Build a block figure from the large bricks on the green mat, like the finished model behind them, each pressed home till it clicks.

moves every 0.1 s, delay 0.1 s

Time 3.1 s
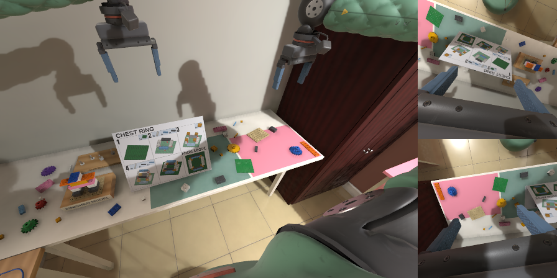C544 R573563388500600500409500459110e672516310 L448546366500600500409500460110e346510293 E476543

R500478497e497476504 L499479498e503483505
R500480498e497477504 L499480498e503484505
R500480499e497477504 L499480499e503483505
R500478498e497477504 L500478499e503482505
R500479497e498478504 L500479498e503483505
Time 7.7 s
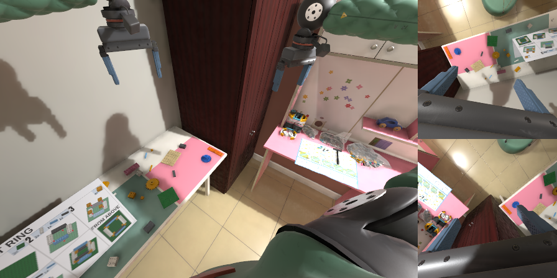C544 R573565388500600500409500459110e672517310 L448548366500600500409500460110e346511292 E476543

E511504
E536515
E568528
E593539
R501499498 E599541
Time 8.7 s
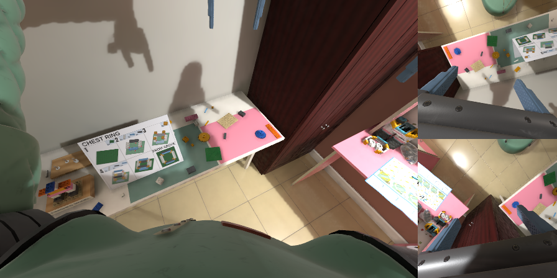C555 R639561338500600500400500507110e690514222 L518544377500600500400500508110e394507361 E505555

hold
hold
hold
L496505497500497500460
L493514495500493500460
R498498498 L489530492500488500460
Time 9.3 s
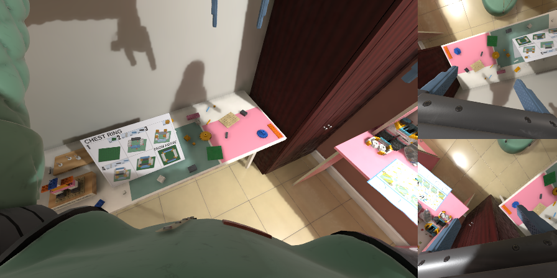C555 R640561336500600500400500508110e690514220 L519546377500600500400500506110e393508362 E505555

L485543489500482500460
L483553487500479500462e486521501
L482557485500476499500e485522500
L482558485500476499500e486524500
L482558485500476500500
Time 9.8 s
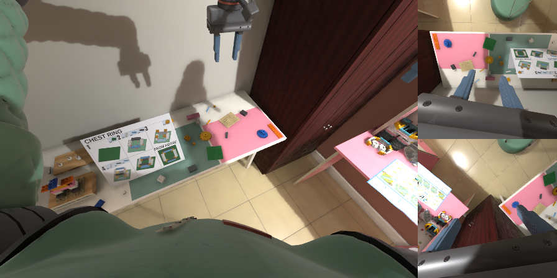C555 R640561337500600500400500508110e690513220 L512568372500600500403500475046e386516361 E505555

L481559485500476500500
L481558485500476500500
L481558485500476500500e489529500
L482557486500476500500e491528500
L482557486500476500500e490529499
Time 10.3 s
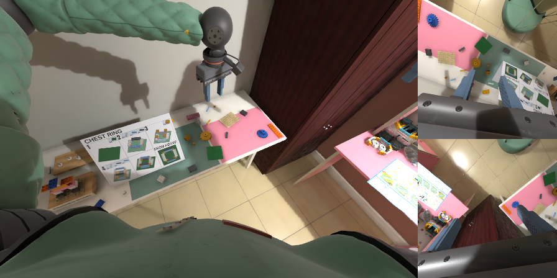C555 R640561337500600500400500508110e690514220 L503600364500600500423500436046e378530360 E505555

L482559485500476500500
L482558485501476500500
L482558486501476500500
Re500495506 L481560485500476500500e492538496
L482558486500476500500e493538495
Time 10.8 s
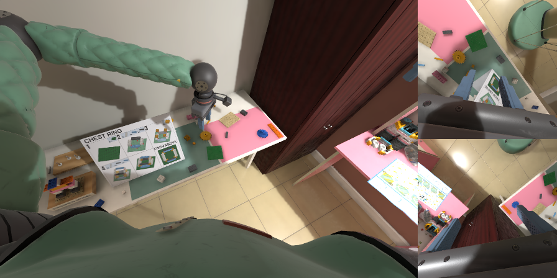C555 R640560337500600500400500508110e690513220 L495630358500600500458500409046e372547358 E505555

L481559486500476500500e492539493
L482558486500477500500e492539492
L482557486501477500500e492540490
L482559485501476500500e491542488
L482560485500476499500e492542486
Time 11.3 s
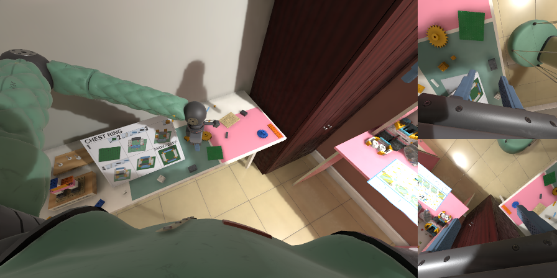C555 R640561337500600500400500508110e690514220 L486662351499600500499500400046e366567354 E505555

L483558486500477499500e492540485
L483555487500478500500e494538485
L485548489501481500500e496533486
L489535492501487500500
L493522494500492500500
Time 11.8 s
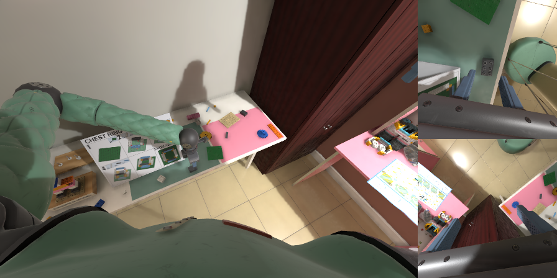C555 R640561337500600500400500508110e691514220 L478692344500600500539500408046e362587346 E505555

L497510497500496500500
hold
hold
hold
hold
hold
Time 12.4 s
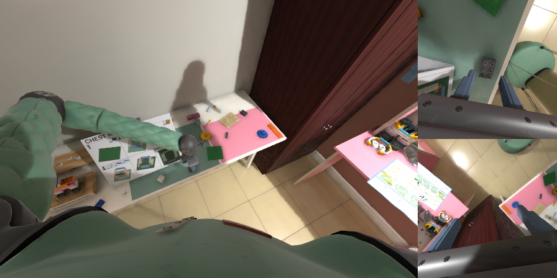C555 R640561337500600500400500508110e690514221 L476699343500600500546500411046e361592343 E505555

L499498499
hold
L499498499
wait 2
L499508499
L499517499
L499523499
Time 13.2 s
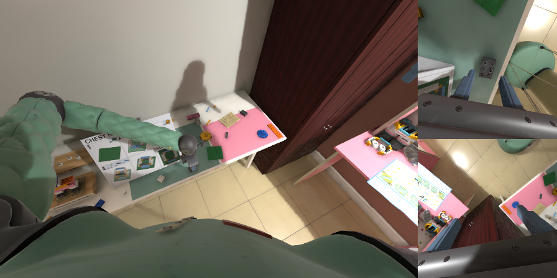C555 R640561337500600500400500508110e690514221 L476699343500600500546500411046e361592343 E505555

L499524499e509512502
L499519499
L499511500500500500460
L500504499500500500460
L500501499501500500460
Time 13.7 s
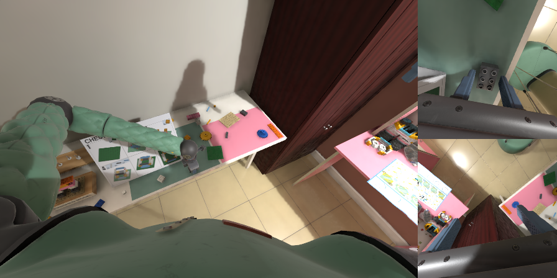C555 R640560337500600500400500508110e690514220 L476709343500600500546500411046e364597343 E505555

L499499499501500499460
hold
hold
R499500498500500500460 L499498499
R498506497500500500460 L499492500
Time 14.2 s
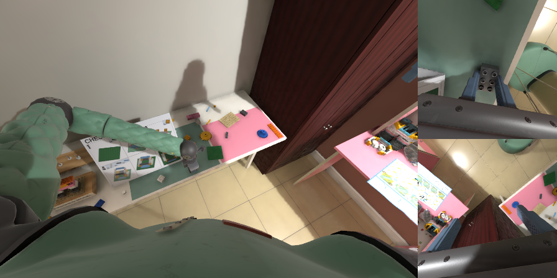C555 R640560337500600500400500508110e690514221 L476710343500600500546500411030e364597343 E505555

R496516495500500500460 L500482501500501500500
R494532491500500500460 L504468507500503500500
R492546489501500500473e505520501 L510458515500507500500e507474515
R490556487e503514501 L518456528500512501500e517469524
R490560487e502510503 L525462539500517501500e525472527
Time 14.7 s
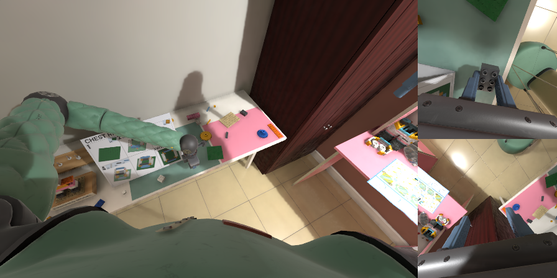C555 R638577334500600500400500508070e692520219 L479696348500600500539500408030e365588348 E505555

R489563487e503515507 L529472547499520500500e532477528
R488561488e505519510 L530480551499522500500e535481527
R487562488e506524512 L532487553500523500500e540485526
R488560488 L532492552501523499500e541489523
R489561486 L533496552501523499500e542493521
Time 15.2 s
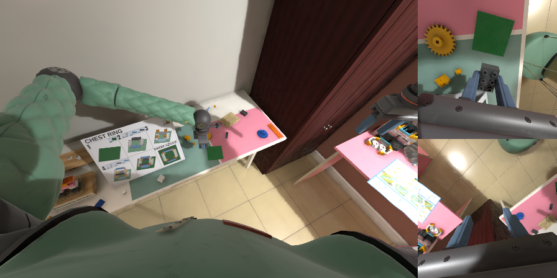C555 R633607329500600500400500508060e693523220 L493686371499600499506499400030e379579358 E505555

R489561486 L533498552501523500500e546496520
R488561487 L533502553501523500500
R489560488 L532505553501523500500
R488563488 L532509553500524499500
R489561488 L532510551500523499500
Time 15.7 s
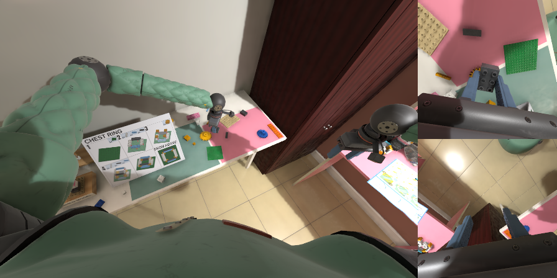C555 R627640323500600500400500508060e695540225 L511686399499600500465499406030e401576368 E505555

R488562488 L532514551501522499500
R489561488 L531518550501522500500
R489558489 L526524544501519500500
R490553489 L523527537501517500500
R493537492 L513524522501511499500
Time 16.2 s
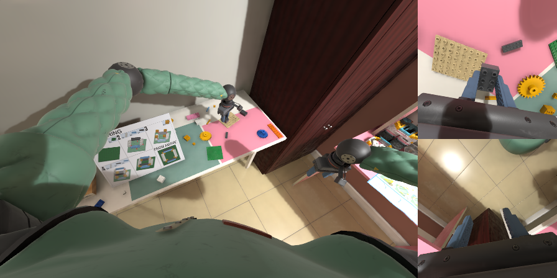C555 R621676316499600500400499508060e693571226 L528697427500600499430499429030e431587370 E505555

R495524495 L506519510
R497509498 L499510503501501500500
R498501498
hold
hold
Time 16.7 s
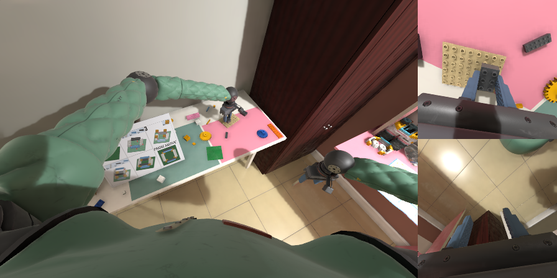C555 R619685315500600500400500508060e692577225 L531704432500600500424500434030e436591369 E505555

hold
hold
hold
R499497499
hold
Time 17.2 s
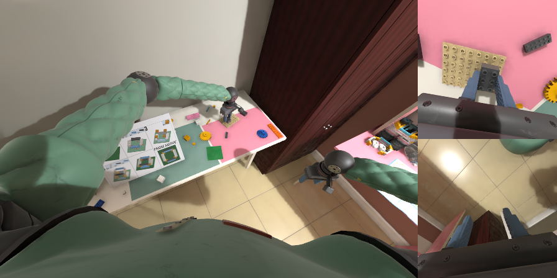C555 R620685315500600500400500508060e692577225 L531704432500600500425499434030e436591369 E505555

hold
hold
hold
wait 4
L500502499
L500506499501501500500
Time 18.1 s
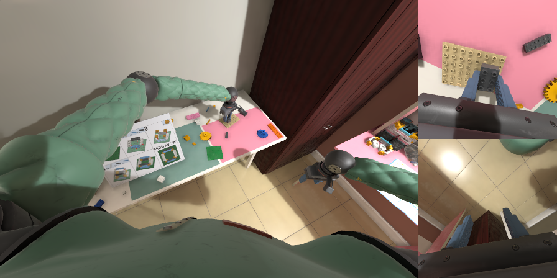C555 R620685315500600500400500508060e692576226 L531704432500600500425499434030e436591369 E505555

L500507499
L500506499
L499506499
L499506498
L499507498
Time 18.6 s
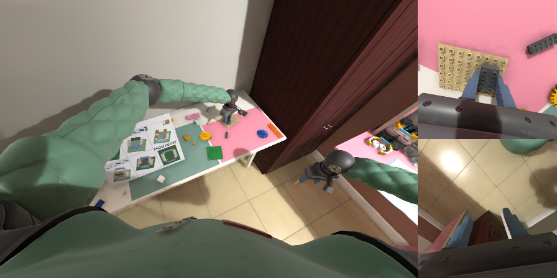C555 R620685315500600500400500508060e692576226 L531708432500600500424500435030e437593369 E505555

L498510498
L498511498
hold
hold
L499503498
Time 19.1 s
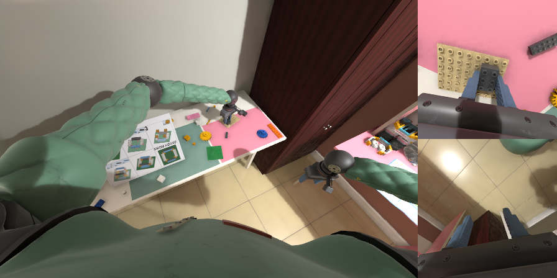C555 R620685316500600500400500508060e692577227 L531709433500600501424500435030e439594369 E505555

L499499499499500500515
L499498499
hold
hold
R498497498500501500487 L498495498
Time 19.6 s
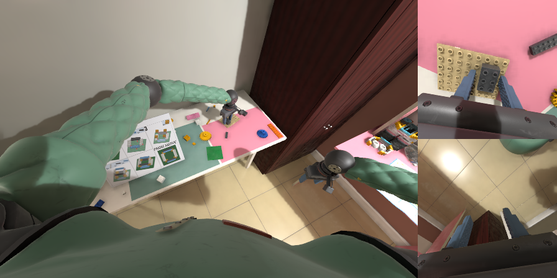C555 R620685315500600500400500508060e692577225 L531709432499600500424499435045e438594368 E505555

R496498505500503500500 L498489498
R493498515500507500500 L498481498
R486498531500515499500 L493468493500499499500
R481498544500521499500 L485458484500498499500e474472507
R476497555500525500500 L473455474500497500500e461467506
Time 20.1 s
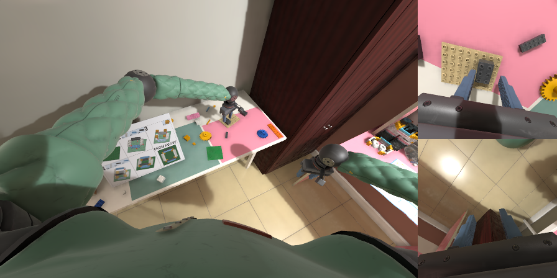C555 R616685324500600500403500523047e689586228 L529699430500600500425500434045e434590370 E505555

R475497558500527500500 L465460464500496500500e454472502
R474497558500528500500 L459469457500495500500e448481496
R474497559501529499500 L457473454499495500500e449483493
R474498560501529499500 L455478452499495500500
R475499560501528499500 L455481452499495500500
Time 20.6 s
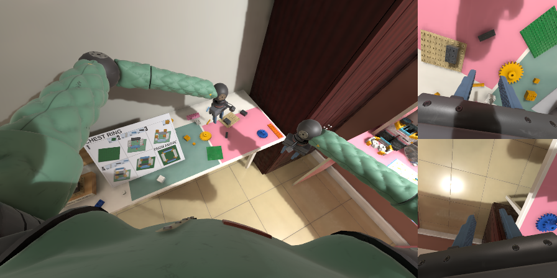C555 R604684354500600500426500567047e674621245 L512682410500600501430501429045e407574369 E505555

R476499560500528500500e453542553 L455485451499495500500
R476499559500528500500e450538553 L454488450499495501500
R475500559501528499500e449532554 L453490450499495501500
R475500559501528499500e450524554 L454491451499495500500
R475501560501529499500e457509559 L453493449500494500500
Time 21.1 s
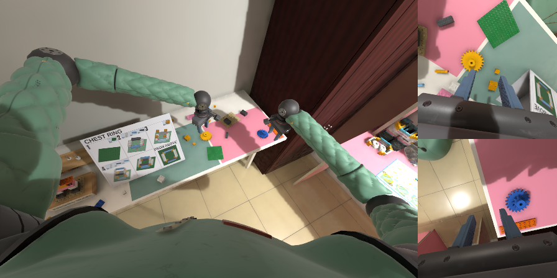C555 R592685385500600499468501595047e651641271 L489675386500600500436500423045e380567360 E505555

R475501559501529499500e461500559 L454496449500494500500
R476502560501528499500e460495558 L454498450499495500500
R476503560501528500500e459491558 L453500450499495500500
R477504560501529500500 L453503450499495500500
R477505559501529499500 L455506451499495501500
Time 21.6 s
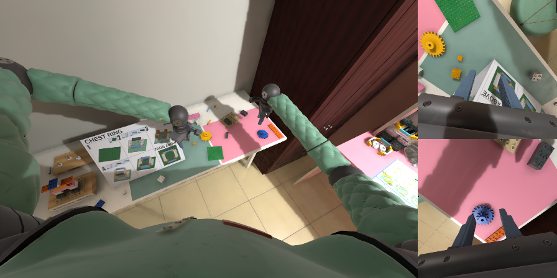C555 R579687417500600499519501598047e632642299 L466675360501600501444501417045e355565344 E505555

R476508559501528499500 L456509451500495501500e462504463
R477510558502527500500e446483552 L456512452500495500500e464504461
R480515554502526500500e451476550 L457520453500495500500e467507460
R485518546501522499500 L462526457500495500500e472510463
R491519531501515499500 L469534463500496501500e483514474
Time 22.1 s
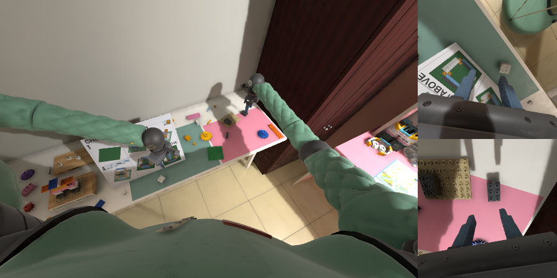C555 R568693447500600499563501578047e608635323 L444682336501600501452501412045e335567322 E505555

R497516514502508500500 L477538472499497501500e491518483
R503510504 L487532484e497519490
R503505500501501500500 L495523492500499500500e499519492
L500510497e500513495
Le501505500
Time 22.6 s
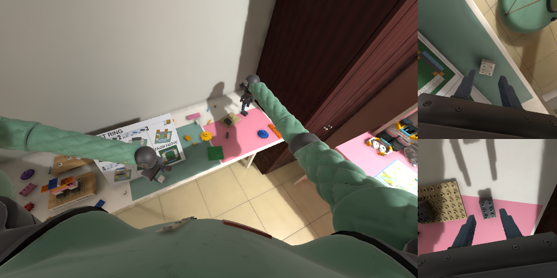C555 R566698453500600500571500570047e598632330 L435698326500600500455500411045e329577311 E505555

hold
hold
hold
hold
R502498498 L502498499
L503498499
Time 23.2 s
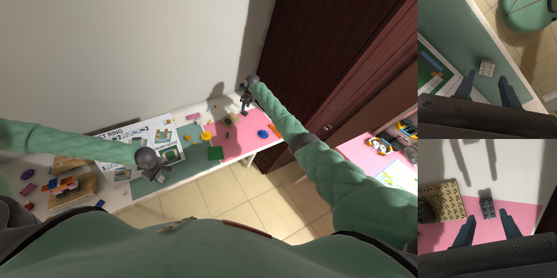C555 R566698453500600500571500571047e598632330 L435698326500600500455500411045e329577311 E505555

R502498498
hold
hold
R501499499
R501502499
R502510498 L501499499
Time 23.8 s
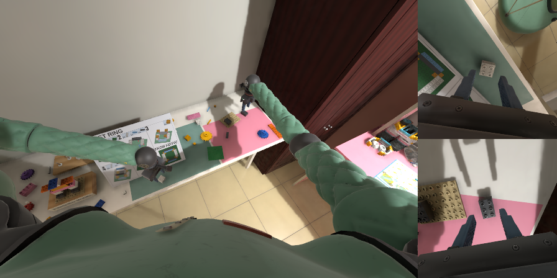C555 R566699453500600500571500571047e598632330 L435698326500600500455500411045e329577311 E505555

R502518497
R502523497
R501522498
R501515499
R501508499
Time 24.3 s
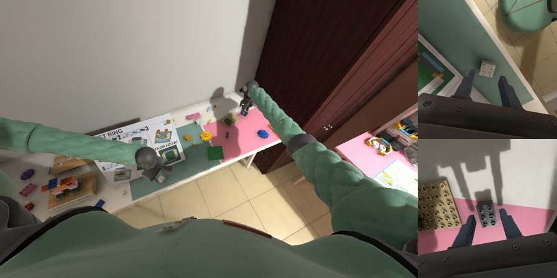C555 R566709452500600500571500571047e596633330 L435698326500600500455500411045e329577311 E505555

hold
hold
R501498499500501500460
R501499499500501500460
R500498499500500500460
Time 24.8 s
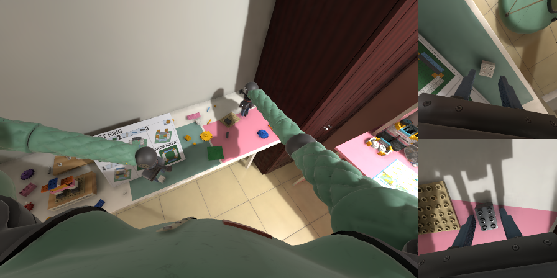C555 R567711452500600500571500570036e595634330 L435698326500600500455500411045e329577311 E505555

R500498498500500500490
R500498498500500500490
R501493498500500500490
R501485499
R498471498
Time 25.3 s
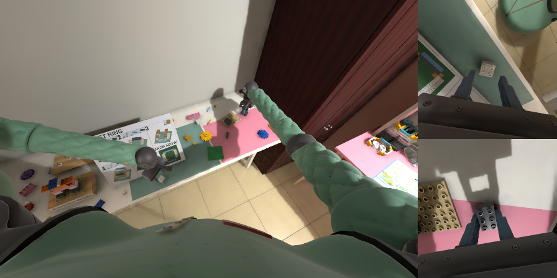C555 R567708452501600500571500570030e596633330 L435698326500600500455500411045e329577311 E505555

R494459495e502495503
R480462487500502501500e498502499
R465477479500504501500e490509496
R459499476500504500500
R463518478499504500500e487506499
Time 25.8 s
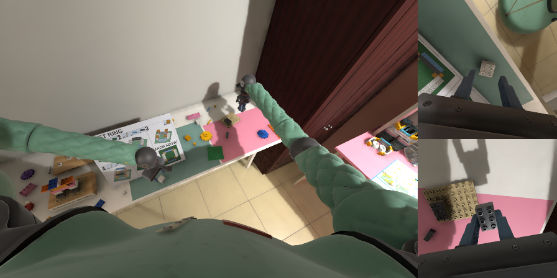C555 R554695446500600500574499567030e598637326 L435698326500600500455500411045e329577311 E505555

R473524484e490502502
R485518491e490500503
R494509495500501501500
R499502497
hold
